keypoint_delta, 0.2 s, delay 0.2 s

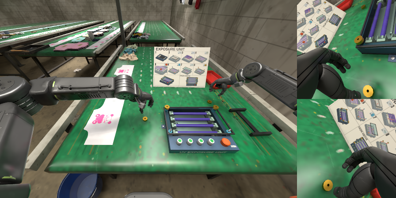R 412 378 480, 0 100 -1, -50 0 87, 40, tips 13 13 104, 20 65 106, 5 66 106, -9 34 56, -18 33 50. L -11 377 348, 1 100 0, -65 1 -76, 47, tips 12 -7 105, 20 -67 106, 5 -67 105, -8 -34 55, -18 -33 50. Base. Head 0 42. Camera 475, 0 67 74, 100 0 0

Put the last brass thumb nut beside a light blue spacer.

R503550506503500498499500506t500499500i500501500r500500500l501500499 L492551498503499502496500496t501496500i500501500m500501500r500500499l501500499 B500500500 E499500
